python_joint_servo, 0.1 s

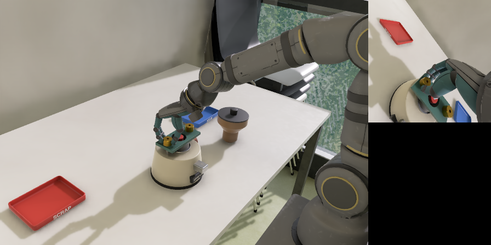R joints 9 -1 9 124 17 21 -23, 470 36 871, 0 0 -100, 99 17 0, 15, tips 12 25 103, 21 53 105, 5 53 105. Torso joints 422. Base. Camera 27 594 1334, 50 -71 -50, -79 -61 6
arm.servo_j([0.151, -0.011, 0.162, 2.173, 0.295, 0.358, -0.403])
arm.gripper.move(0.015)
arm.move_thumb(0.012, 0.025, 0.103)
arm.move_index(0.021, 0.053, 0.105)
arm.move_middle(0.005, 0.053, 0.105)
torso.move(0.422)
base.move(0.000, 0.000, 0.000)

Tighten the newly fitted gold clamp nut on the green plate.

arm.servo_j([0.139, -0.023, 0.249, 2.183, -0.333, 0.368, 0.488])
arm.gripper.move(0.001)
arm.move_thumb(0.015, 0.041, 0.098)
arm.move_index(0.019, 0.044, 0.102)
arm.move_middle(0.005, 0.045, 0.102)
